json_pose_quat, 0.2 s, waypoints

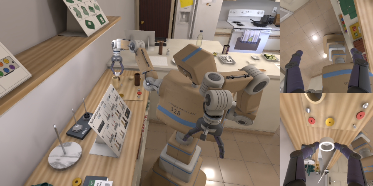R -88 -686 232, 30 19 -94, -54 84 0, 35, tips 0 -25 146, 0 27 146. L 378 157 341, 0 0 -100, 0 -100 0, 126, tips 0 75 146, 0 -74 147. Base. Camera 890 187 902, -69 -45 -56, -55 83 1
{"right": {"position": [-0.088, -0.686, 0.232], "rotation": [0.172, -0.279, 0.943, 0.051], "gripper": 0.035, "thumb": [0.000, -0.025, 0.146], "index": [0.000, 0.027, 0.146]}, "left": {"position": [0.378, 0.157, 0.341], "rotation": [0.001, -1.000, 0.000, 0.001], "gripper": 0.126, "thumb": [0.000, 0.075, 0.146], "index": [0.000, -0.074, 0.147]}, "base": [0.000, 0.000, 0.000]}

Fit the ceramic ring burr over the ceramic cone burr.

{"right": {"position": [-0.035, -0.698, 0.247], "rotation": [0.175, -0.291, 0.939, 0.056], "gripper": 0.020, "thumb": [0.000, -0.012, 0.142], "index": [0.000, 0.007, 0.140]}}
